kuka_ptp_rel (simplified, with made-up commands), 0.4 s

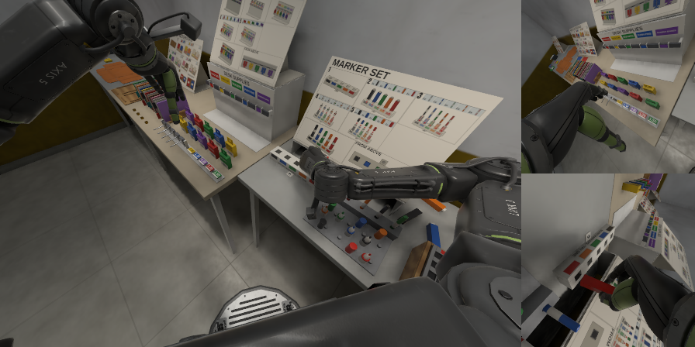R joints 71 62 -91 137 8 -93 19, 452 -303 108, 42 -78 -47, 84 53 -14, 7, tips 16 31 124, 16 60 125, 7 45 62, -10 43 56, -22 41 51. L joints 101 28 -71 90 -113 96 -123, 555 98 300, 0 0 -100, -100 0 0, 96, tips 15 12 123, 21 -106 124, 4 -106 125, -13 -107 122, -28 -104 102. Torso joints 378. Base. Camera 99 -18 524, 64 -14 -75, -21 -98 0

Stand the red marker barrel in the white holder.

R: PTP_REL {A1 -0.50, A2 -0.33, A3 -0.24, A4 -0.46, A5 -0.64, A6 0.16, A7 0.28}
R: GRIP(0.0)
